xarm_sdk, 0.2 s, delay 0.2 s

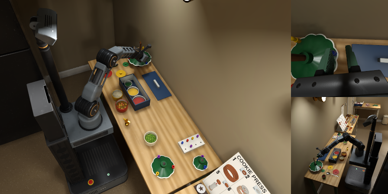R 630 318 148, 73 15 -67, 21 -98 1, 29. Base. Camera -37 -858 1397, 31 53 -79, 90 -44 6
arm.set_servo_cartesian([630.4, 318.2, 148.1, 178.9, -47.9, 12.9])
arm.set_gripper_position(261)
base.move(0.0, 0.0, 0.0)

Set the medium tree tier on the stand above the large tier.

arm.set_servo_cartesian([620.0, 223.6, 146.9, 176.8, -45.7, 16.6])
arm.set_gripper_position(545)
